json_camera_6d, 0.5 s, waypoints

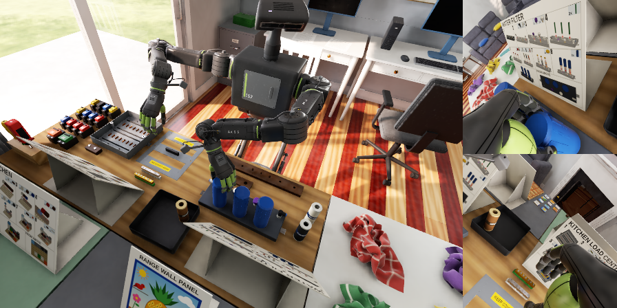R -299 -113 952, -6 68 73, -33 67 -66, 52, tips 15 14 124, 21 81 126, 4 81 125, -12 81 122, -28 83 109. L -47 116 897, -6 69 72, -60 -60 53, 51, tips 18 -15 125, 21 -80 126, 4 -81 125, -13 -75 122, -28 -88 110. Base. Camera 891, 5 -69 -72
{"right": {"position": [-0.299, -0.113, 0.952], "rotation": [0.942, 0.279, -0.185, -0.330, 0.673, -0.662], "gripper": 0.052, "thumb": [0.015, 0.014, 0.124], "index": [0.021, 0.081, 0.126], "middle": [0.004, 0.081, 0.125], "ring": [-0.012, 0.081, 0.122], "little": [-0.028, 0.083, 0.109]}, "left": {"position": [-0.047, 0.116, 0.897], "rotation": [-0.799, 0.404, -0.446, -0.599, -0.603, 0.527], "gripper": 0.051, "thumb": [0.018, -0.015, 0.125], "index": [0.021, -0.080, 0.126], "middle": [0.004, -0.081, 0.125], "ring": [-0.013, -0.075, 0.122], "little": [-0.028, -0.088, 0.110]}, "base": [0.000, 0.000, 0.000]}

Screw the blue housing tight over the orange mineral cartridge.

{"right": {"position": [-0.299, -0.113, 0.952], "rotation": [0.942, 0.280, -0.185, -0.330, 0.673, -0.662], "gripper": 0.052, "thumb": [0.015, 0.014, 0.124], "index": [0.021, 0.081, 0.126], "middle": [0.004, 0.081, 0.125], "ring": [-0.012, 0.081, 0.122], "little": [-0.027, 0.082, 0.109]}, "left": {"position": [-0.045, 0.115, 0.898], "rotation": [-0.892, -0.357, 0.277, 0.450, -0.633, 0.631], "gripper": 0.037, "thumb": [0.017, -0.053, 0.113], "index": [0.020, -0.058, 0.122], "middle": [0.005, -0.068, 0.122], "ring": [-0.013, -0.074, 0.122], "little": [-0.028, -0.089, 0.110]}, "base": [0.000, 0.000, 0.000]}
